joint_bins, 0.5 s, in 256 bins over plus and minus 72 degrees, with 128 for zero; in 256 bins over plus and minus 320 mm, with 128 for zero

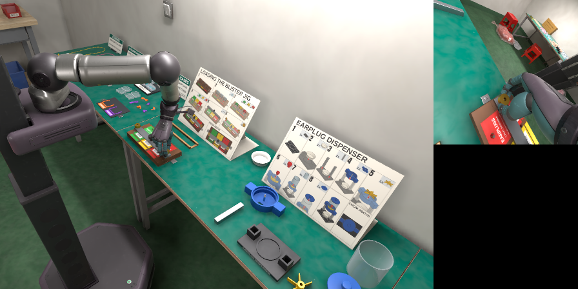R joints 39 86 47 95 103 -82 16, 399 -86 856, 0 0 -100, -84 -54 0, 20, tips 16 30 124, 24 64 125, 7 65 124, -10 43 56, -22 42 51. Torso joints 863. Base. Camera -114 -956 1683, 54 57 -62, 76 -65 5

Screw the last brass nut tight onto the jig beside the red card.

153 133 135 121 161 147 180 13 128 128 128 128 128 128 128 128 128 128 128 128 128 128 128 127 128 128 128
